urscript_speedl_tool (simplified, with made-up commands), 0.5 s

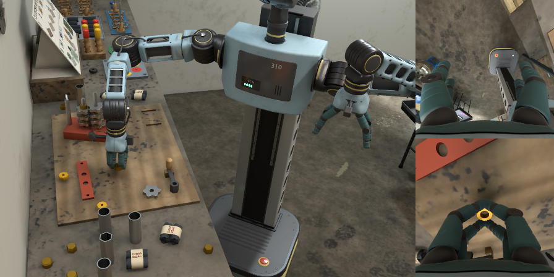R -238 998 1190, 0 100 0, 5 0 100, 0, tips 19 -3 130, 19 3 131, -19 3 129, -19 -3 129. L 398 688 993, 0 100 0, -92 0 40, 112, tips 19 66 131, 19 -66 131, -19 -66 131, -19 66 131. Base. Camera 1051, 4 59 81, 100 -6 0

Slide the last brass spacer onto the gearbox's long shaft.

right: speedl(in_tool([0.091, 0.166, -0.142, 0.00, 0.00, 0.00]), a=5)
right: rq_move(255)
right: set_thumb([0.000, 0.000, 0.000])
right: set_index([0.000, 0.000, 0.000])
right: set_middle([0.000, 0.000, 0.000])
right: set_ring([0.000, 0.000, 0.000])
left: speedl(in_tool([-0.001, 0.001, 0.000, 0.00, 0.00, 0.00]), a=5)
left: rq_move(0)
left: set_thumb([0.000, 0.000, 0.000])
left: set_index([0.000, 0.000, 0.000])
left: set_middle([0.000, 0.000, 0.000])
left: set_ring([0.000, 0.000, 0.000])
set_base([0.000, 0.000, 0.000])
